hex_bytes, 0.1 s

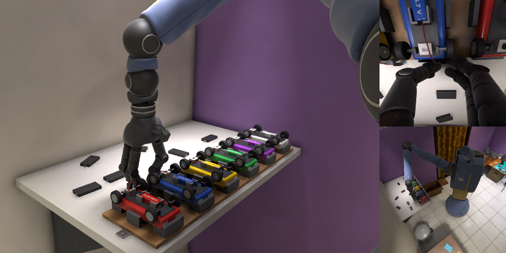R -102 398 769, 2 100 2, -71 3 -70, 8, tips 0 -14 174, 15 16 177, -15 16 176. Base. Camera 1231, 1 31 95, 100 -3 0

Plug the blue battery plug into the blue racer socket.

8078067F783C803800F1E8008008008007F47FD800800800800800803
